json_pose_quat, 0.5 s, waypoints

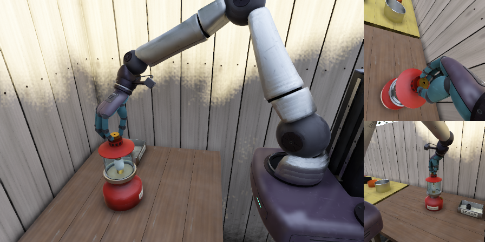R 575 -101 1094, 0 0 -100, 61 79 0, 21, tips 15 29 123, 21 65 125, 3 66 125, -13 62 122, -28 63 110. Base. Camera 311 483 1457, 8 -88 -46, -100 -9 1
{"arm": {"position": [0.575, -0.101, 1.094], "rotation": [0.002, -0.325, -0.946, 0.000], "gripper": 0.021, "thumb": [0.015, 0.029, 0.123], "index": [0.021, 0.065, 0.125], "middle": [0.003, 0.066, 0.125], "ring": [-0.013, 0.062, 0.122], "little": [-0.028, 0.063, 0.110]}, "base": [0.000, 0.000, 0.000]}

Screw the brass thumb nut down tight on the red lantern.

{"arm": {"position": [0.576, -0.099, 1.094], "rotation": [0.000, -0.715, -0.699, 0.002], "gripper": 0.006, "thumb": [0.018, 0.055, 0.113], "index": [0.020, 0.050, 0.120], "middle": [0.004, 0.058, 0.122]}}
